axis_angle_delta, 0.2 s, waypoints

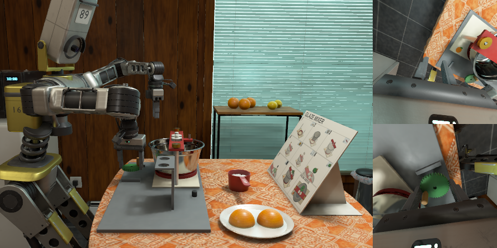R 306 -24 825, 2 14 -99, -98 18 0, 68. L 383 262 974, 0 0 -100, 25 -97 0, 32. Base. Camera 473 -1291 1227, 3 98 -19, 100 -3 1

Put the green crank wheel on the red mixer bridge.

right position: 1.4 1.2 9.3; rotation: 0.01 -0.01 -1.00 20.3; gripper: 5.7
left position: 0.0 0.0 0.0; rotation: 0.58 -0.76 0.29 0.2
base: 0.0 0.0 0.0
